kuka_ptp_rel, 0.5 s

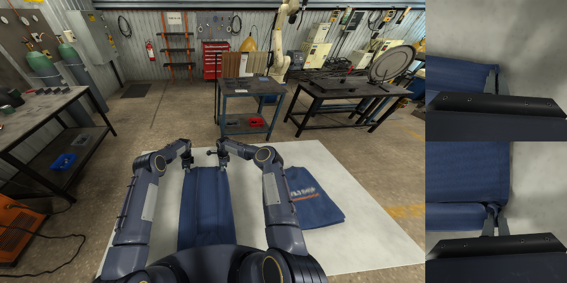R joints 8 81 30 48 -54 69 -60, 626 -130 816, -8 1 -100, 100 -5 -8, 7. L joints -5 83 3 40 -25 66 106, 637 96 816, -9 1 -100, 100 -5 -9, 4. Torso joints 589. Base. Camera 57 -9 1608, 73 -7 -68, -10 -99 0

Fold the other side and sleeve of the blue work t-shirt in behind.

R: PTP_REL {A1 0.27, A2 -3.92, A3 -0.17, A4 5.68, A5 -0.56, A6 -2.03, A7 2.78}
R: GRIP(7.6)
L: PTP_REL {A1 -0.17, A2 -4.95, A3 0.91, A4 7.11, A5 -1.75, A6 -3.37, A7 2.25}
L: GRIP(1.7)
SET_torso({t1 -0.9})
